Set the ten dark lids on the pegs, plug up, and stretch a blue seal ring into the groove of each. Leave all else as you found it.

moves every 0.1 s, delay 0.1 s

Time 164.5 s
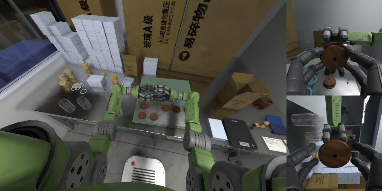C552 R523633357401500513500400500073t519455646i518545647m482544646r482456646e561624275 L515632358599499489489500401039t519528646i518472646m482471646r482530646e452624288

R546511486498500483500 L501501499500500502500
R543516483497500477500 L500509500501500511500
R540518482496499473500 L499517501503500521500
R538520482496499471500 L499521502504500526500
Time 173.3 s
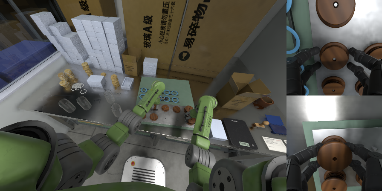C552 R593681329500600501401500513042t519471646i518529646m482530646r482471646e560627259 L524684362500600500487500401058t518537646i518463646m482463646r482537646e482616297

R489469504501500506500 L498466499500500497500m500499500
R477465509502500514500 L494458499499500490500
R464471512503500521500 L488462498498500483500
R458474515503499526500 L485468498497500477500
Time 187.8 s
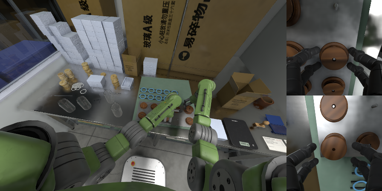C552 R597673353500600500401500513072t519456646i518544647m482545646r482456646e567619282 L545683335500600500487500401057t519537647i518463647m482464646r482537646e488616282

R500521500
R500512499
hold
hold
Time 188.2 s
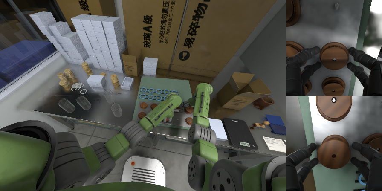C552 R597681353499600500401499513072t519456646i518544647m482545646r482456646e568622282 L545683335500600500488500401057t519537647i518463647m482464646r482537646e487616282

Rt500503500i500497500m500497500r500503500
Rt500509500i500492500m500491500r500509500
Rt500512500i500488500m500488500r500512500
Rt500512500i500488500m500488500r500512500
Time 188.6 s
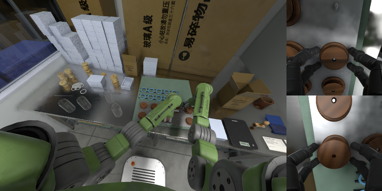C552 R597681353499600500401499513063t519462646i518540647m482540646r482461646e568622282 L545683335500600500488500401057t519537647i518463647m482464646r482537646e488616282

Rt500510500i500488500m500488500r500511500
Rt500501500i500498500m500497500r500502500
Rt500502499i500495498m500494498r500505498
Rt500505498i500492497m500489497r500509497
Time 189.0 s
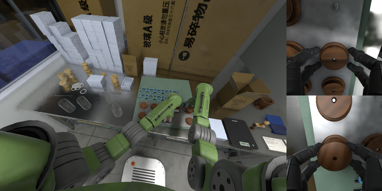C552 R597681353499600500401499513047t519469647i518531647m482532647r482469647e568622282 L545683335500600500488500401057t519537647i518463647m482464646r482537646e488616282

Rm500490498r500509498
Ri500494499
hold
hold
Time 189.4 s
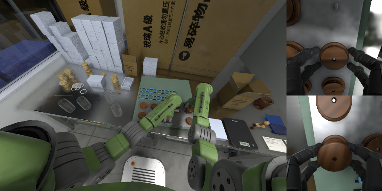C552 R597681353499600500401499513043t519470645i518529646m482531646r482471646e568622282 L545683335500600500488500401057t519537647i518463647m482464646r482537646e488616282

hold
hold
R499498499
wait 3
R495484500501500502500 L499482500
R488469500501500506500 L497466501500500498500t500501500i500499500m500499501
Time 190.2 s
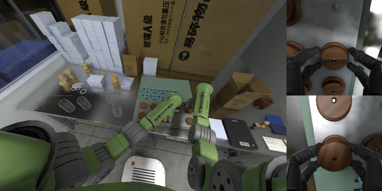C552 R597680353499600500401499513043t519470645i518529646m482531646r482471646e568622282 L545683335500600500488500401057t519537647i518463647m482464646r482537646e488616282

R475465500502500514500 L490459504499500491500
R463471500502500522500e505487501 L480463508497500483500
R456474501503500526500 L474467513496500477500
R455475502503500527500 L472473515496500474500e463511496
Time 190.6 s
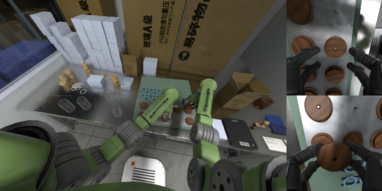C552 R587669354482598503403481513043t519470645i518529646m482531646r482471646e568617282 L542669337513599499487501401058t519537647i518463647m482463647r482537646e481614281

R455476501503500527500 L471477515496501473500
R455476501504499527500 L472478515496501472500
R455476501504499528500 L472478515496500472500
R455477501503500528500 L472478515496500472500
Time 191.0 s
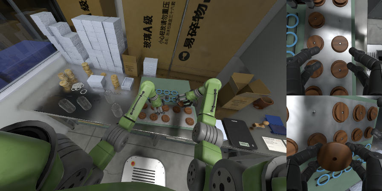C552 R569659355447585507416447511043t519470645i518529646m482531646r482471646e569613280 L532659343549587494487500401059t519537647i518462647m482463647r482537646e467619279

R455477502503500528500 L472478515496500472500
R454477502503500527500 L472479515496500472500
R453477502504500527500 L472478516496500472500
R453477501504500528500 L472478515496500472500
